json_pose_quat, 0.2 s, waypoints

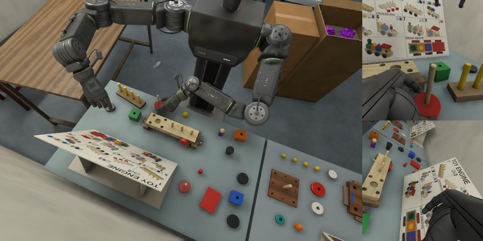R 507 -338 207, 0 0 -100, 57 82 0, 38, tips 13 4 105, 12 74 105, 5 36 63, -9 34 55, -18 33 50. L 346 -194 31, -6 -70 -72, -99 10 -2, 26, tips 13 -14 104, 12 -68 105, 5 -37 56, -8 -33 51, -18 -33 46. Base. Camera 788 8 801, -45 -9 -89, -30 95 6
{"right": {"position": [0.507, -0.338, 0.207], "rotation": [0.000, -0.299, -0.954, 0.000], "gripper": 0.038, "thumb": [0.013, 0.004, 0.105], "index": [0.012, 0.074, 0.105], "middle": [0.005, 0.036, 0.063], "ring": [-0.009, 0.034, 0.055], "little": [-0.018, 0.033, 0.050]}, "left": {"position": [0.346, -0.194, 0.031], "rotation": [0.274, 0.618, -0.690, 0.258], "gripper": 0.026, "thumb": [0.013, -0.014, 0.104], "index": [0.012, -0.068, 0.105], "middle": [0.005, -0.037, 0.056], "ring": [-0.008, -0.033, 0.051], "little": [-0.018, -0.033, 0.046]}, "base": [0.000, 0.000, 0.000]}

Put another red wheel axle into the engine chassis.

{"right": {"thumb": [0.012, 0.005, 0.105], "ring": [-0.009, 0.034, 0.054]}, "left": {"position": [0.355, -0.194, 0.064], "rotation": [0.227, 0.584, -0.744, 0.231], "gripper": 0.011, "thumb": [0.014, -0.032, 0.101], "index": [0.014, -0.050, 0.102], "middle": [0.005, -0.037, 0.054], "ring": [-0.008, -0.033, 0.050], "little": [-0.017, -0.033, 0.044]}}
